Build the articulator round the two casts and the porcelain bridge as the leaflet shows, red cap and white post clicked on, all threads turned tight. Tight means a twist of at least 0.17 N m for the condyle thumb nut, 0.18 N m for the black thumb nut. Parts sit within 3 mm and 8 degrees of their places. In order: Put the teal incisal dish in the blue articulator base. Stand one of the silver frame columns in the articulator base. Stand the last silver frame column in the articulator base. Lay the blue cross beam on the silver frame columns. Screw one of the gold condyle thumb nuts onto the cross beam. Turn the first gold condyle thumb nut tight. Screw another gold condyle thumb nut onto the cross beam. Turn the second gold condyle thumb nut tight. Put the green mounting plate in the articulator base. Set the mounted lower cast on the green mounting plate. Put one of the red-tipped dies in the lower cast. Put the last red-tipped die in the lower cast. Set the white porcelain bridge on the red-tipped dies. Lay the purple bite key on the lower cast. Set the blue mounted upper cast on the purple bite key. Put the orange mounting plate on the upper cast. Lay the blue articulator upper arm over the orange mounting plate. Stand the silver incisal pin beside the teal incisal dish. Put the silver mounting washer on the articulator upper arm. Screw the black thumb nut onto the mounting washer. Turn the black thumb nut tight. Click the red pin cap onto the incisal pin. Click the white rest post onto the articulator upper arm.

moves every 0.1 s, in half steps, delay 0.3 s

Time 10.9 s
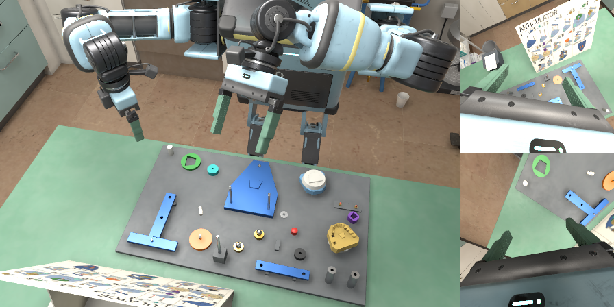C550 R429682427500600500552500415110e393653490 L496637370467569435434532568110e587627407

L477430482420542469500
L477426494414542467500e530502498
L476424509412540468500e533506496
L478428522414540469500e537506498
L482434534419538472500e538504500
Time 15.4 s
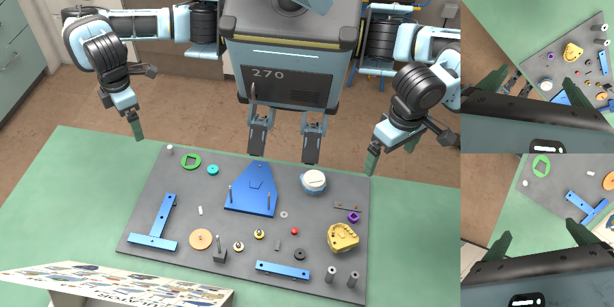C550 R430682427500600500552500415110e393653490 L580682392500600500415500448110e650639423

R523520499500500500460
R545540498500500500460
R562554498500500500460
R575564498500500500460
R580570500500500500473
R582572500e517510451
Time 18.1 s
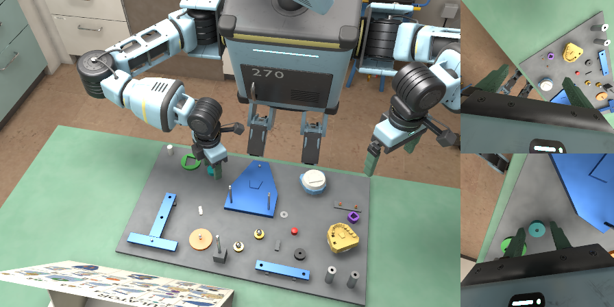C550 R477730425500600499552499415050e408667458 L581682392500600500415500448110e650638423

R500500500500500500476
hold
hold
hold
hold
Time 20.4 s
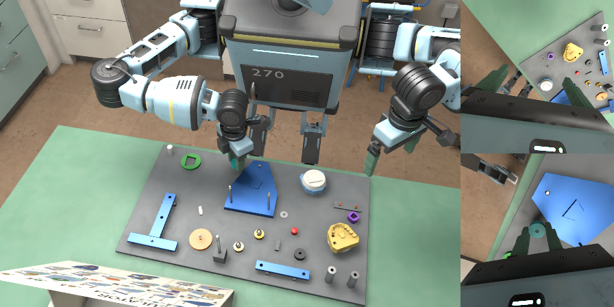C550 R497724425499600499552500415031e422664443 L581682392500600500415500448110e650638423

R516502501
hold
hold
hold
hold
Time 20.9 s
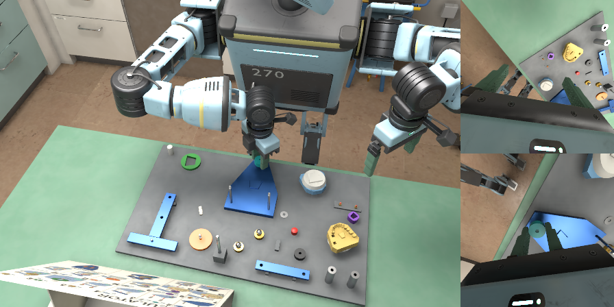C550 R511724426499600499552499415031e435664435 L581682392500600500415500448110e650638423

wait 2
R500502500
R498508499
R498510499
R498508499
R500506500
R500506500
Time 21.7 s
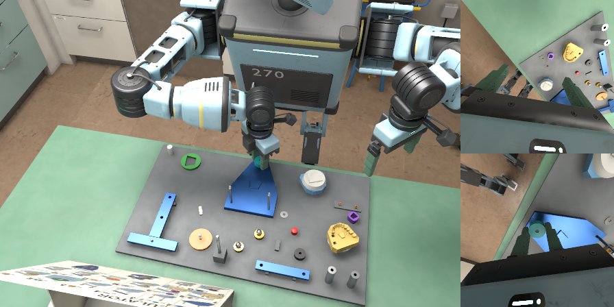C550 R511725426500600499552499415031e434664435 L581682392500600500415500448110e650638423

R500506500
R499506502
R499506502
R500506500
R500506500
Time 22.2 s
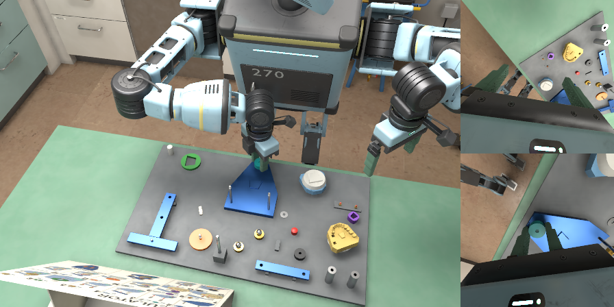C550 R510727426500600499552499415031e434665435 L581682392500600500415500448110e650638423

hold
hold
R500502500500498500511
hold
hold
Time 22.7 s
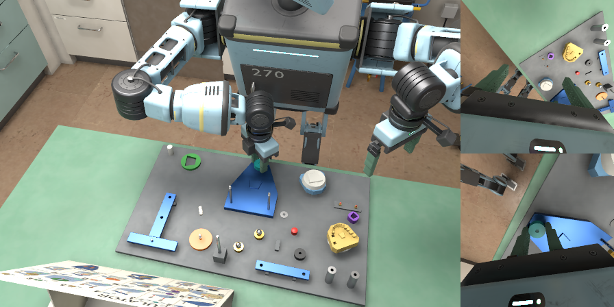C550 R510728426500600499552499415031e434666435 L581682392500600500415500448110e650638423

hold
L499500497
R500496500 L496508488
R500492500 L489516475500500500460
R500486500 L482530454500500500460
R498480499 L474542434500500500460
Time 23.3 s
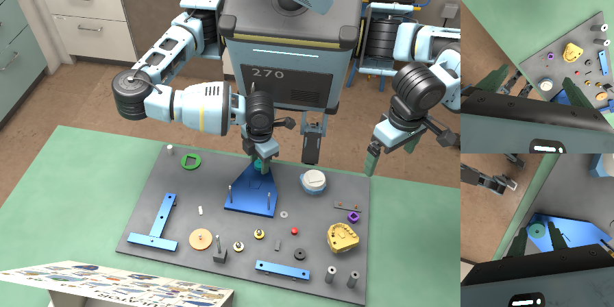C550 R510728426500600499553499415042e434666435 L580682391500600500415500448110e650638423

R487474500 L468550420500500500460
R473470499 L464552412500500500460
R449466500 L463554409498500499473e435514455
R426464500 L463554411e432514458
R409462501 L463556409
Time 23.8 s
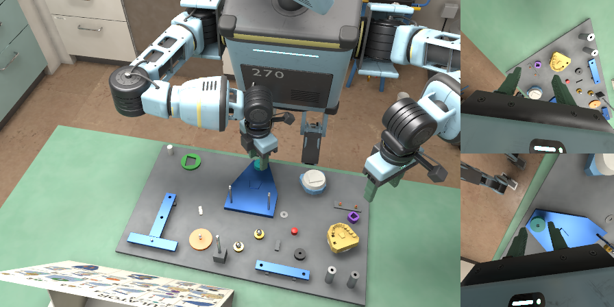C550 R509723426500600499553499415042e433664436 L574692375500600501415500448056e642641415

R400462502 L463556409
R398462501e422478579 L466550414
R399460499 L471546425
R398460501 L478532446
R398460501 L486522466498498499500
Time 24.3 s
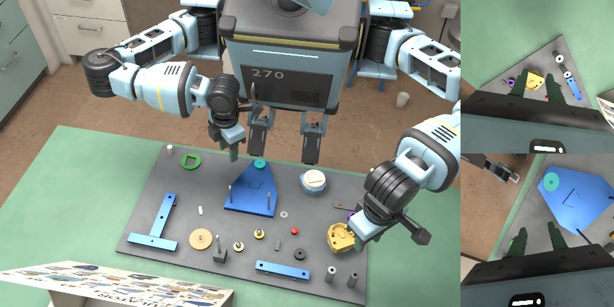C550 R487713426500600499553499415042e416659449 L564707351500600501415500448036e623647404

R398460501 L492508480
R400460502
R399460499
R399462499499502502500e474494569
R407464500
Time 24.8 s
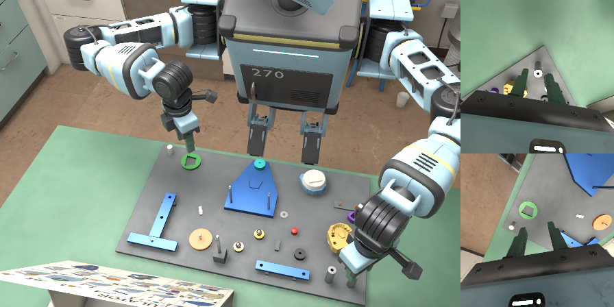C550 R459702427500600499553499415042e399657472 L560713340500600500415500447036e610653399

R415466501
R437476500
R460486499
R483494501
R496498501
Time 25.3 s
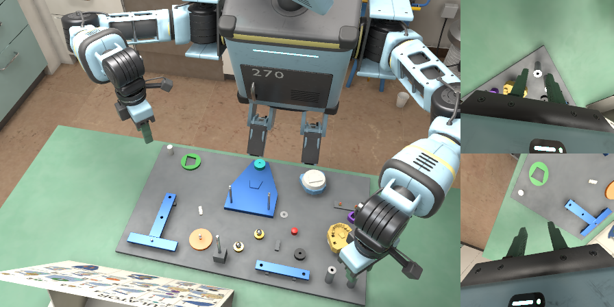C550 R434692427500600499552499415042e393656489 L560713340500600500415500447036e610653399

hold
hold
L497510501
L497522501500502500500
L497534501
L496538501499500502500
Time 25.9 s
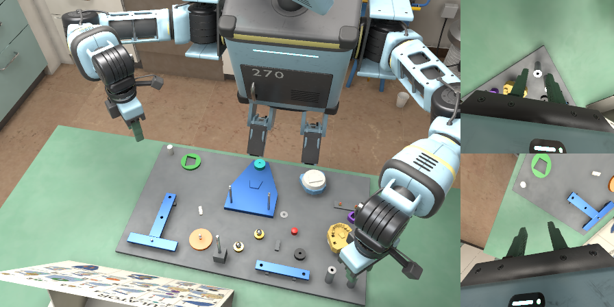C550 R431691427500600499552499415042e392657491 L560713340500600500415500447036e610653399

L497532501
L500518500
L500508500
hold
L500500500
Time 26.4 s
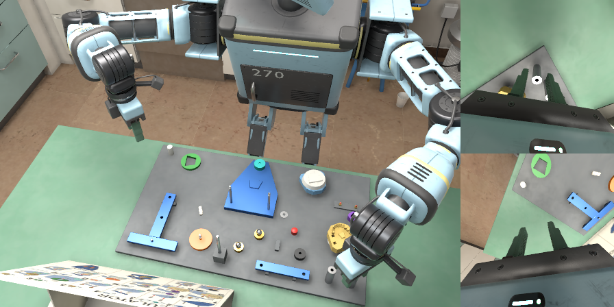C550 R431691427499600499552499415042e392657491 L559721341499600500415499448036e610657399

L500500500500500500477
hold
hold
hold
hold
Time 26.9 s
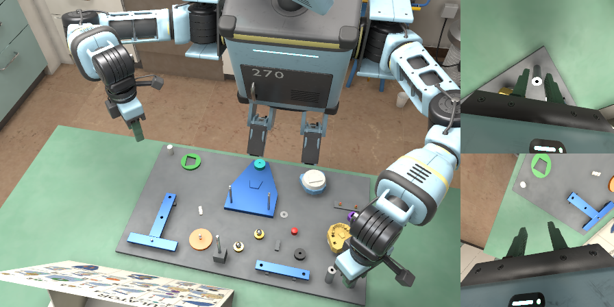C550 R431691427499600499552499415042e392657491 L559722341499600500415499448025e610658398

L500500500500500500494
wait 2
L500496500
L500490500
L500478500
L499470502
L496460505
L490454511
L477446524
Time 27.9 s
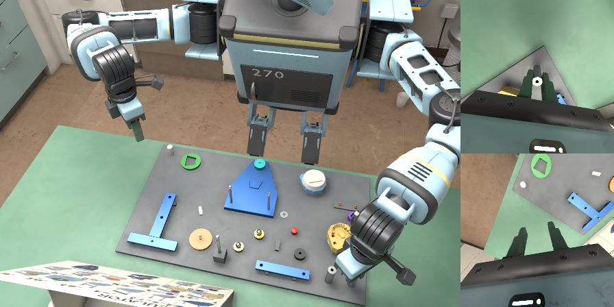C550 R431691427499600499552499415042e392657491 L559720341500600500415499448017e610657399

L464444538e497460508
L452454555
L439464568
L432476576
L426482581
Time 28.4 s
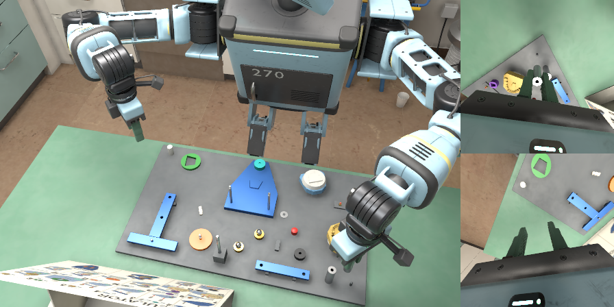C550 R431691427499600499552499415042e392657491 L554707346500600499415499448017e610649400

L426488581
L426488581e466480501
L428486581e461478504
L428486581e454476505
L433490574
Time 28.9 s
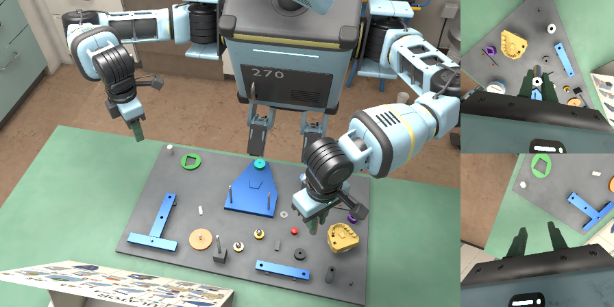C550 R431691427499600499552499415042e392656491 L536701366500600499415500448017e606643401

L442496565
L456498548501500503500
L473502531
L489502515
hold
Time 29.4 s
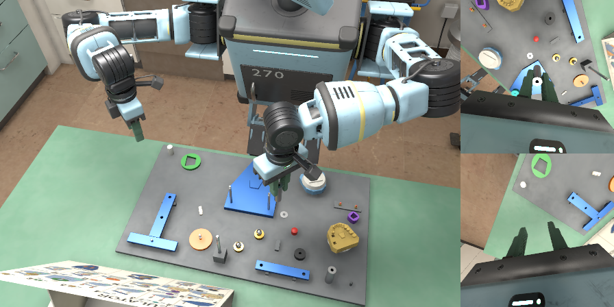C550 R431691427499600499552499415042e392657491 L518698387500600499415500448017e594638402

hold
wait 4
L500502500
L500508500501500498500
L502512501
L502512501
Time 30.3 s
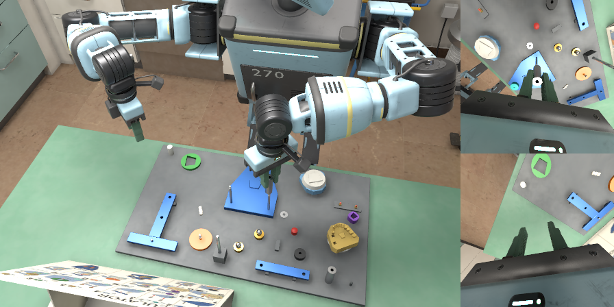C550 R431691427499600499552499415042e392657491 L514698391499600500415499448017e591638402

L502510501
L500510500
L500510500
L500508500
L500506500
